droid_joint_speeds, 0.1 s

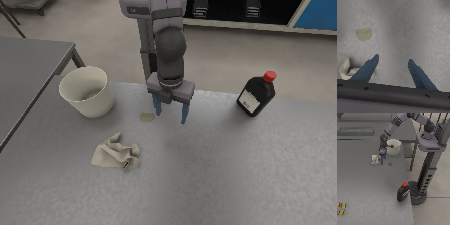R joints -20 50 87 0 40 35, 527 175 169, 5 2 -100, 25 97 4, 85. Torso joints 941. Camera 816 209 661, -52 -8 -85, -14 99 0

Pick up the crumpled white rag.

[0.42, 0.21, -0.22, -0.06, -0.04, -0.53, 0.31, 0.000]
